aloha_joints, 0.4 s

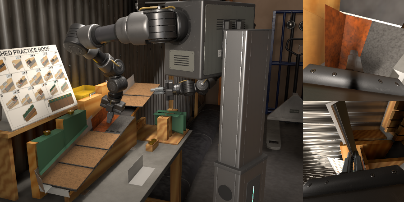R joints 46 50 -99 96 35 5 -43, 571 -191 282, 71 70 -8, 8 -20 -98, 6. L joints 85 19 -125 103 -49 -35 -72, 527 155 195, 40 -3 -92, -81 -48 -34, 0. Torso joints 924. Base. Camera -683 1040 652, 70 -68 -24, -70 -71 -1
[1.484, 0.328, -2.185, 1.806, -0.860, -0.619, -1.256, 0.00, 0.810, 0.874, -1.735, 1.678, 0.610, 0.082, -0.745, 0.05, 0.924, 0.000, 0.000, 0.000]

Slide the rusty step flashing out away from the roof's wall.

[1.457, 0.261, -2.181, 1.924, -0.978, -0.719, -1.053, 0.00, 0.803, 0.870, -1.733, 1.672, 0.624, 0.093, -0.749, 0.00, 0.924, 0.000, 0.000, 0.000]
